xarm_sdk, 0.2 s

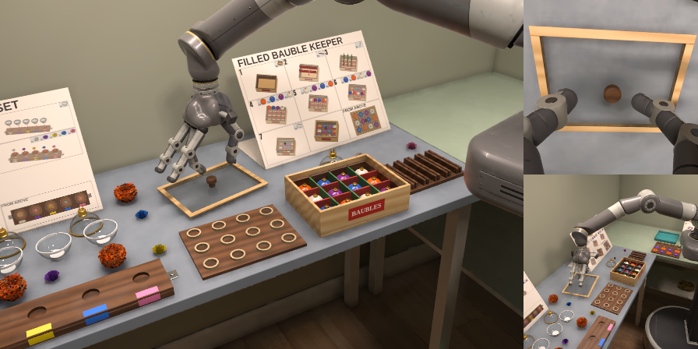R 739 259 883, -1 4 -100, 3 100 4, 60, tips 0 -50 176, 30 125 157, 0 34 178, -30 125 157. Base. Camera -213 811 1455, 70 -51 -49, -62 -78 -7
arm.set_servo_cartesian([739.1, 259.3, 882.7, 177.9, -0.9, 178.3])
arm.set_gripper_position(337)
arm.move_thumb(0.0, -49.8, 176.2)
arm.move_index(30.3, 124.7, 157.0)
arm.move_middle(0.0, 33.9, 178.1)
arm.move_ring(-30.3, 125.0, 156.5)
base.move(0.0, 0.0, 0.0)

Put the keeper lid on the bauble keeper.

arm.set_servo_cartesian([752.2, 264.7, 872.5, 177.6, -0.3, 178.3])
arm.set_gripper_position(266)
arm.move_thumb(0.0, -37.8, 176.2)
arm.move_index(30.3, 124.8, 156.9)
arm.move_middle(0.0, 31.5, 178.1)
arm.move_ring(-30.3, 125.1, 156.3)
base.move(-0.1, 0.0, 0.0)
